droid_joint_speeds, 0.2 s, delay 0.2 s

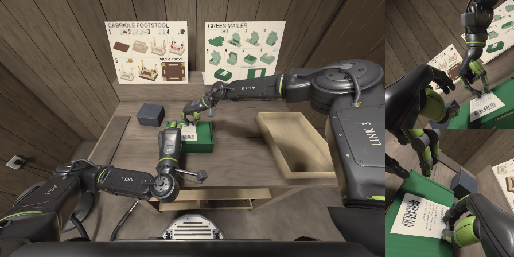R joints 103 19 -123 80 -41 29 135, 534 11 949, 3 7 -100, 26 96 7, 11, tips 14 33 124, 24 59 126, 6 60 125, -10 40 66, -22 39 59. L joints 47 30 -91 134 -45 -101 82, 427 60 1002, 81 -1 -59, -59 -1 -81, 28, tips 15 -25 124, 24 -67 125, 6 -67 125, -10 -41 66, -22 -39 60. Torso joints 437. Base. Head 0 49. Camera 99 1 1403, 66 0 -75, 0 -100 0

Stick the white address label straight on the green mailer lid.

[0.00, 0.00, 0.00, 0.00, 0.00, 0.00, 0.00, 0.76, 0.000, 0.000, 0.000, 0.000, 0.000, 0.000, 0.000, 0.000, 0.000, 0.000, 0.000, 0.000, 0.000, 0.000, 0.000, 0.08, -0.03, 0.56, 0.01, 1.06, -0.19, -0.16, 0.81, 0.000, -0.007, -0.001, 0.004, 0.006, -0.001, 0.000, 0.006, -0.001, 0.000, 0.000, 0.000, -0.001, -0.005, -0.006, 0.002, 0.000, 0.000, 0.00, 0.00, 0.00]
